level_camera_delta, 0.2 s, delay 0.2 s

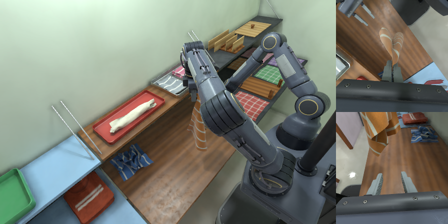R 183 821 791, -57 57 -59, -72 0 69, 44. L 63 543 654, 0 100 0, -1 0 -100, 2. Base. Camera 1013, -7 69 73, 100 10 0

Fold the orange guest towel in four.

R496504499498500502500 L499499500500533500498 B500500500
